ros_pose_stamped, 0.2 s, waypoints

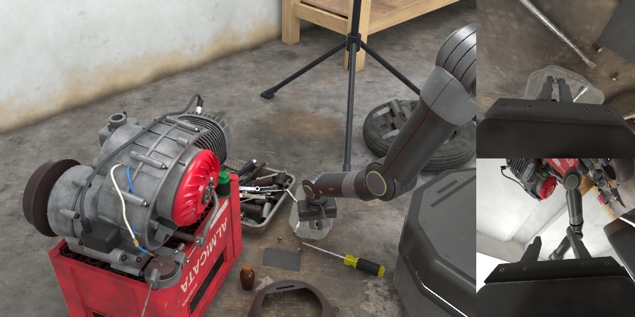R 456 -37 315, -21 95 23, -67 3 -74, 58. L 474 195 28, 12 -16 -98, 55 83 -7, 13. Camera -332 1044 1117, 67 -47 -58, -60 -80 -4
right_pose: {position: {x: 0.4564, y: -0.0368, z: 0.3150}, orientation: {x: -0.602, y: 0.150, z: 0.352, w: 0.701}}
right_gripper: {position: 0.0583}
left_pose: {position: {x: 0.4744, y: 0.1946, z: 0.0281}, orientation: {x: 0.285, y: 0.953, z: -0.061, w: 0.084}}
left_gripper: {position: 0.0126}

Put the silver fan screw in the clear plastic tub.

right_pose: {position: {x: 0.4565, y: -0.0368, z: 0.3150}, orientation: {x: -0.602, y: 0.150, z: 0.352, w: 0.701}}
left_pose: {position: {x: 0.4740, y: 0.1941, z: 0.0273}, orientation: {x: 0.285, y: 0.953, z: -0.062, w: 0.083}}
left_gripper: {position: 0.0276}
